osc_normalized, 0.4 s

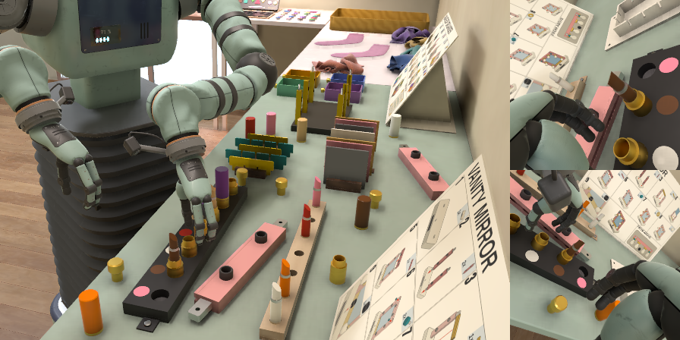R 432 -261 134, 0 0 -100, 98 20 0, 49, tips 12 8 105, 20 70 105, 5 70 106. L 534 -115 65, 0 0 -100, -99 15 0, 45, tips 12 -10 105, 21 -68 105, 5 -68 105. Base. Camera 1133 -501 513, -69 58 -43, 64 77 1

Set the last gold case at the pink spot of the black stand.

[0.000, 0.000, 0.000, 0.000, 0.000, 0.000, -0.23, 0.000, 0.000, 0.000, 0.000, 0.000, 0.000, 0.000, 0.000, 0.000, 0.083, 0.461, 0.215, 0.000, 0.000, 0.000, -0.21, 0.000, 0.000, 0.000, 0.000, 0.000, 0.000, 0.000, 0.000, 0.000, 0.000, 0.000, 0.000]
